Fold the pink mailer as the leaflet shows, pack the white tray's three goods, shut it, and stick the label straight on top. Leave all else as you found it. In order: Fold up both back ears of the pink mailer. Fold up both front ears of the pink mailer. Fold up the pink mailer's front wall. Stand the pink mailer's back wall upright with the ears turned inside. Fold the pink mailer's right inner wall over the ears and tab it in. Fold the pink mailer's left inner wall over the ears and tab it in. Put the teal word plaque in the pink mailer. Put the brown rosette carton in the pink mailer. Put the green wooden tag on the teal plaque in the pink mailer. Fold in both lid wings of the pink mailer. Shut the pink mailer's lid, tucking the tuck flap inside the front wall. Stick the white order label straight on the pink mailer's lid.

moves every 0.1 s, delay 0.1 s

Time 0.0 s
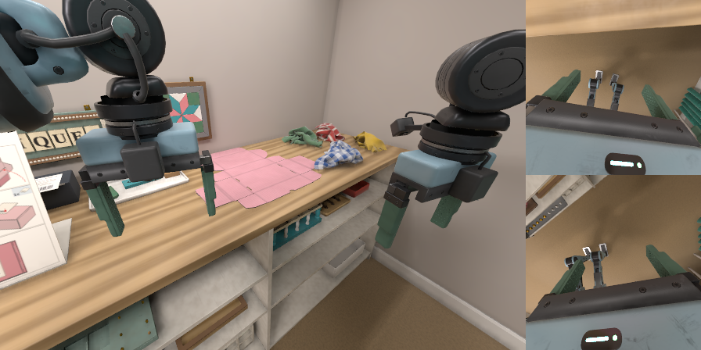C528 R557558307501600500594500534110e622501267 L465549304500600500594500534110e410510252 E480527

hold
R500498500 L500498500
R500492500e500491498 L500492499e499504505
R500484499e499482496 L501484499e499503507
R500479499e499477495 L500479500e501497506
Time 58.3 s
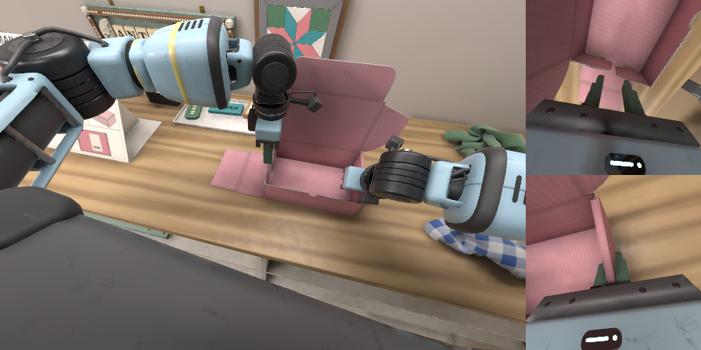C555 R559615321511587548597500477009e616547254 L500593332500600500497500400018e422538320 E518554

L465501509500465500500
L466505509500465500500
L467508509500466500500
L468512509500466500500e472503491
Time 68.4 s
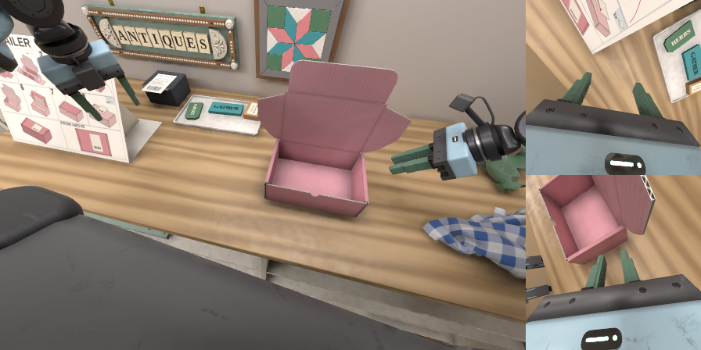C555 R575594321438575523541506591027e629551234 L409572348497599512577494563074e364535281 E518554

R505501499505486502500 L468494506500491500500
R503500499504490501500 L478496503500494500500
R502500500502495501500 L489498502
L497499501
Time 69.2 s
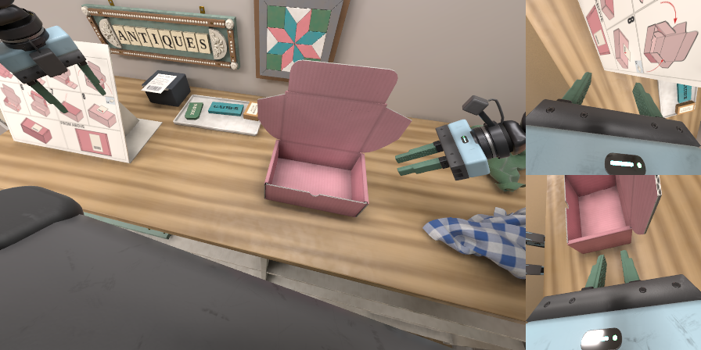C555 R577594321431571516523500597027e628554236 L396569350496599512569494572074e363536279 E518554

L500500499
hold
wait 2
B500499496
B502495485
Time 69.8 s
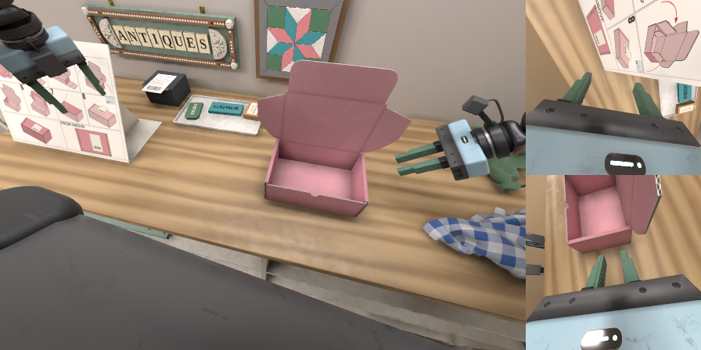C555 R577594321431571516523500597027e628554236 L396570350496599512569494572074e363536279 E518554

B504490470
B506485455
B508481442
B509479434
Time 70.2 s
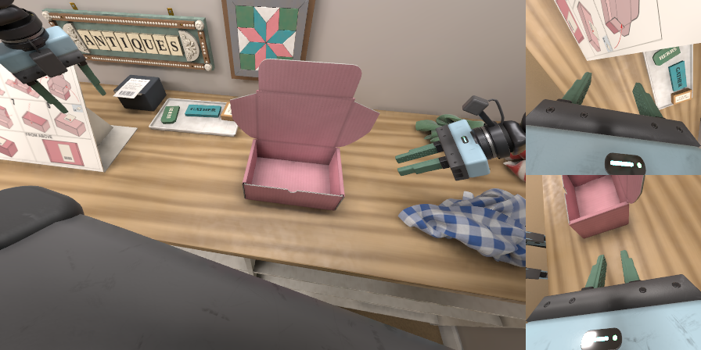C555 R577594321431571516523500597027e628554236 L396570350496599512569494572074e363536279 E518554

B509478431
B509478431
B508479435
B507481443
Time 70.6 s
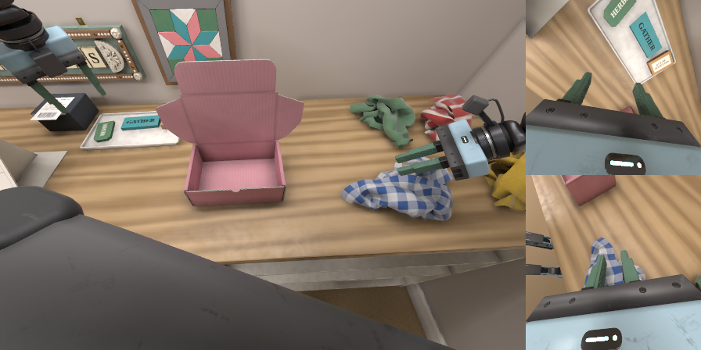C555 R577594321431571516523500597027e628554236 L396569350496599511569494572074e362536278 E518554

B506485455
B504490469
B502495485
hold
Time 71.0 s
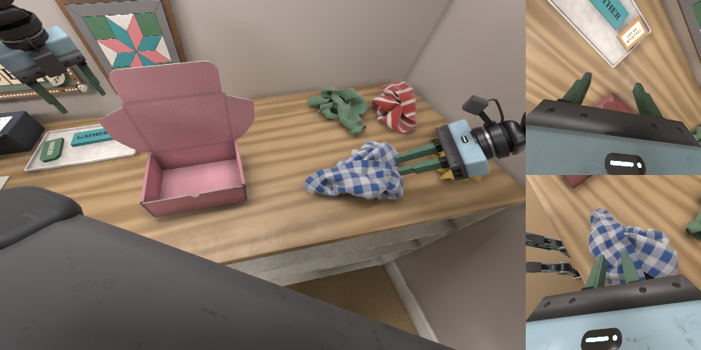C555 R577594321431571516523500597027e628554236 L396569350496599511569495572074e362536278 E518554

hold
hold
hold
hold
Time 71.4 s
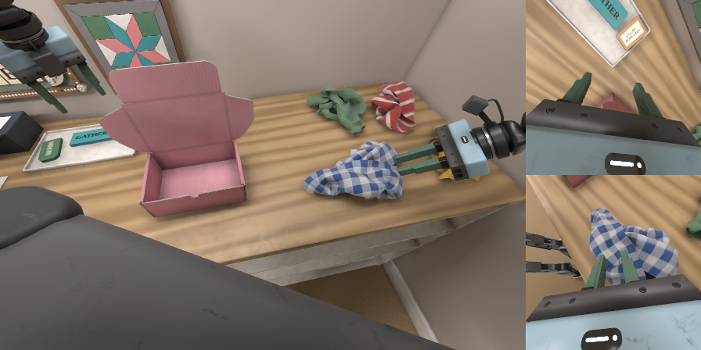C555 R577594321431571516523500597027e628554236 L396569350496599512569494572074e363536279 E518554

hold
hold
L494506503500495500500
L487512508499489499500
L480520512498482498500
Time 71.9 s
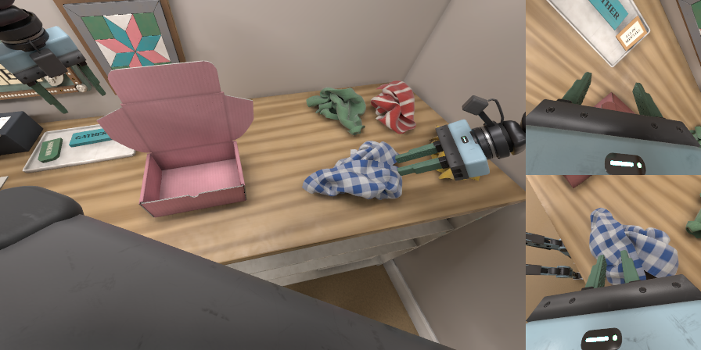C555 R577594321431571516523500597027e628554236 L394571351496599511565494576074e362537279 E518554

L474526515498477498500
L468532519498471498500
L463536522498467498500
L462538523498466497500
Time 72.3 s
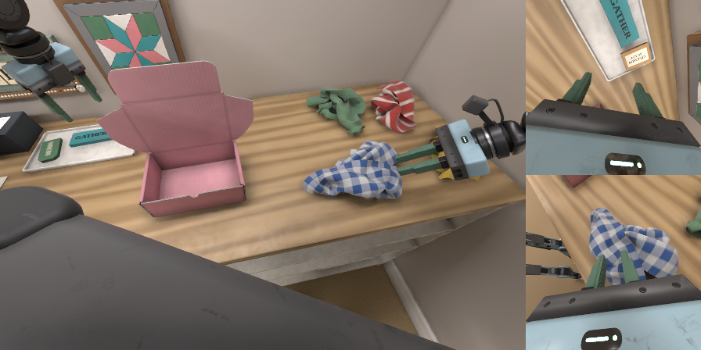C555 R577594321431571516523500597027e628554236 L382583358496600506532496595074e365538282 E518554

L463537523498467497500
L469531519498472498500
L476525515499477499500
L483517511500483499500e512502515
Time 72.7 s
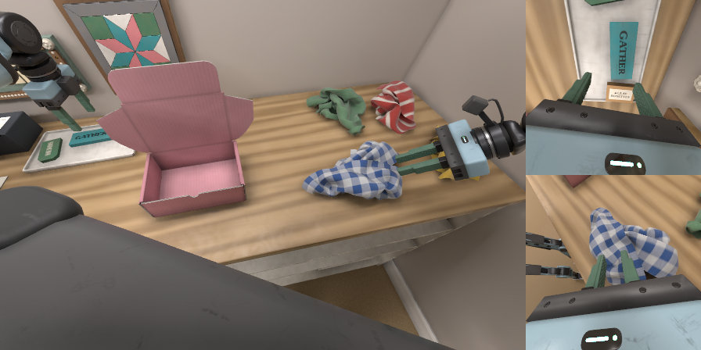C555 R577594321431571516523500597027e628554236 L367598367499600501487499599074e371541291 E518554

L489511508500489500500
L494505505500495500500
hold
L500500500
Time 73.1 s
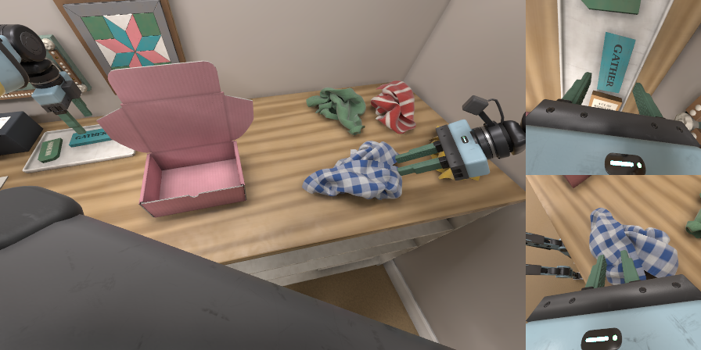C555 R577594321431571516523500597027e628554236 L363602370500600500472500596074e374542294 E518554

hold
hold
hold
L499508499
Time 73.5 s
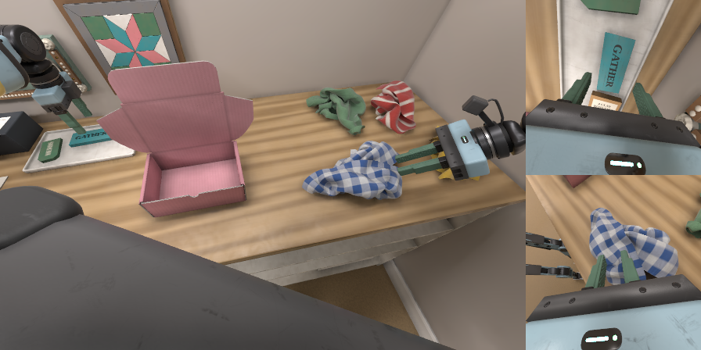C555 R577594321431571516523500597027e628554236 L363602370500600500473500596074e374542294 E518554

L499517498
L499523498
L499524499
L499520499
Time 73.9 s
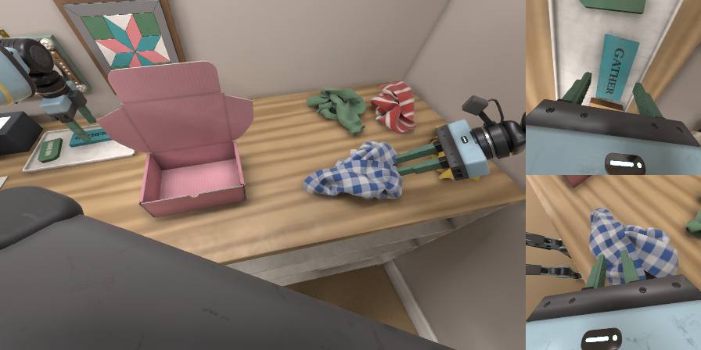C555 R577594321431571516523500597027e628554236 L363611370500600500473500596074e374545294 E518554

L500514500
L500508500
L500504500
hold
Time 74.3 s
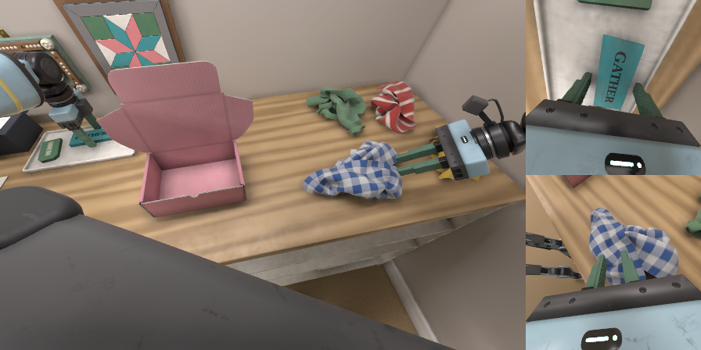C555 R577594321431571516523500597027e628554236 L363615369500600500473500596074e375546295 E518554

hold
L500500500500499500497
hold
L500500500500500500500
L500500500500501500497
